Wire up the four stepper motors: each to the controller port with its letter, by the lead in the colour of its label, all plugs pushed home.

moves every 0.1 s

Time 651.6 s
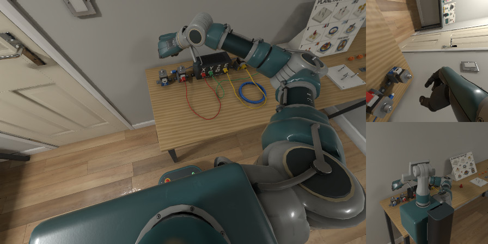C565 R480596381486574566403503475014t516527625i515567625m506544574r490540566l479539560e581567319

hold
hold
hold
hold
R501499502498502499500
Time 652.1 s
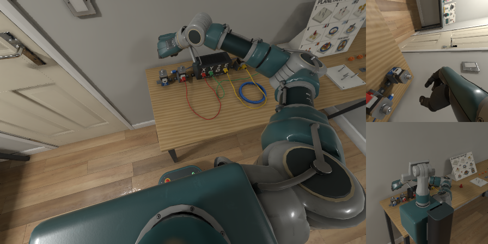C565 R480597381486574566403504475014t516527625i515567625m506544574r490540566l479539560e581567319

R502499505495505499500
R503499509491509499500
R505499511488511499500
R506498513486513498500
R506498514485513499500
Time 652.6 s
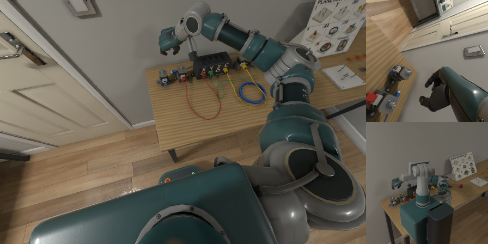C565 R482597386497584554401503490014t516527625i515567625m506544574r490540566l479539560e576565322

R506499513485514500500
R506499513486514500500
R507499513486514501500
R506499512486513502500
R507499512486514503500
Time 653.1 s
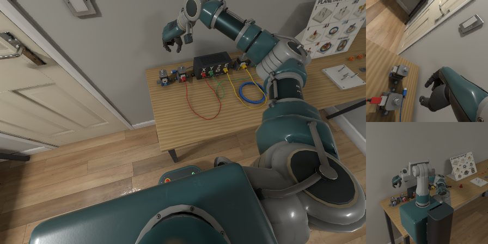C565 R486597393506596528401502515014t516527625i515567625m506544574r490540566l479539560e570563325

R506500512486514503500
R506502512486514503500
R506504511487513504500
R506505510487513505500
R507506510487514506500
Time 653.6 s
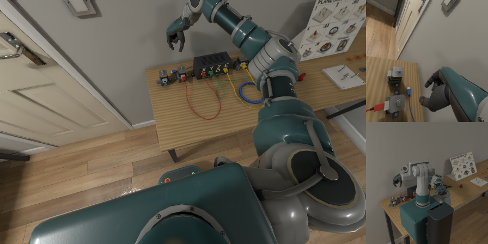C565 R489599397503600504407501536014t516527625i515567625m506544574r490540566l479539560e564563327

R506508510488514506500
R506510508488514507500
R505511507488514508500
R505511506488514508500
R504513504489514508500e497506500
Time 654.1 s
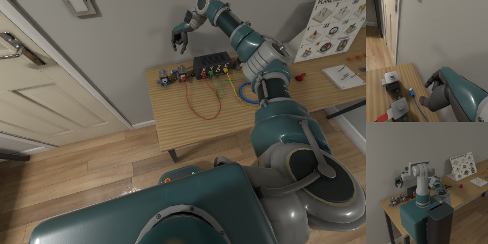C565 R492604402489598483418501557014t516527625i515567625m506544574r490540566l479539560e561566328

R503515502490514509500
R503516502490514510500
R503519501491513510500
R502529500494509507500
R501539500497505503500
